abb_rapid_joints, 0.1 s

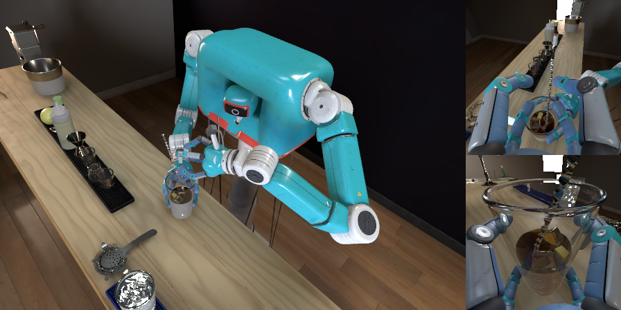R joints 8 7 -43 110 19 -32 127, 400 78 1115, 58 79 -20, 49 -53 -69, 100, tips 0 -62 123, 61 0 123, 0 52 123, -50 0 123. L joints 28 49 -20 132 -97 51 -56, 391 98 1291, 30 -90 -33, -59 -44 67, 41, tips 0 27 123, 27 0 123, 0 -27 124, -27 0 123. Torso joints 671. Camera 751 577 1821, -57 -50 -65, -71 70 8
T_ROB_R: MoveAbsJ [8.3,7.0,-43.3,110.1,19.3,-32.3,127.3], vmax, fine, tool0;
T_ROB_R: g_MoveTo 100.4;
T_ROB_R: Set_thumb [0.0,-61.9,123.3];
T_ROB_R: Set_index [60.6,0.0,123.1];
T_ROB_R: Set_middle [0.0,51.9,123.0];
T_ROB_R: Set_ring [-50.1,0.0,123.1];
T_ROB_L: MoveAbsJ [28.5,49.1,-20.1,131.8,-97.4,51.0,-56.0], vmax, fine, tool0;
T_ROB_L: g_MoveTo 40.8;
T_ROB_L: Set_thumb [0.0,27.0,123.1];
T_ROB_L: Set_index [27.1,0.0,123.3];
T_ROB_L: Set_middle [0.0,-27.2,123.5];
T_ROB_L: Set_ring [-26.7,0.0,122.9];
Set_torso [670.7];

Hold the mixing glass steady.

T_ROB_R: MoveAbsJ [8.3,7.0,-43.3,110.2,19.4,-32.2,127.4], vmax, fine, tool0;
T_ROB_R: g_MoveTo 85.5;
T_ROB_R: Set_thumb [-1.0,-54.1,124.3];
T_ROB_R: Set_index [46.5,7.0,124.1];
T_ROB_R: Set_middle [-6.0,33.9,122.0];
T_ROB_R: Set_ring [-32.1,6.0,121.1];
T_ROB_L: MoveAbsJ [28.0,56.4,-14.3,134.1,-89.6,55.3,-55.7], vmax, fine, tool0;
T_ROB_L: Set_thumb [0.0,27.1,123.1];
T_ROB_L: Set_index [27.0,0.0,123.4];
T_ROB_L: Set_middle [0.0,-27.1,123.6];
T_ROB_L: Set_ring [-26.9,0.0,123.7];
